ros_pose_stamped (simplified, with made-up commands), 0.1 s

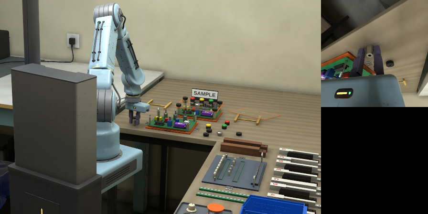R 507 158 22, 0 0 -100, 2 100 0, 23. Base. Camera -1338 -1069 775, 82 48 -30, 52 -85 4
pose: {position: {x: 0.5066, y: 0.1584, z: 0.0220}, orientation: {x: 0.010, y: 1.000, z: -0.001, w: 0.001}}
gripper: {position: 0.0226}
base: {forward: 0.0000, left: 0.0000, turn_left: 0.000}

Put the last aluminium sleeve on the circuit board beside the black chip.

pose: {position: {x: 0.5064, y: 0.1571, z: 0.0210}, orientation: {x: 0.010, y: 1.000, z: -0.001, w: 0.001}}
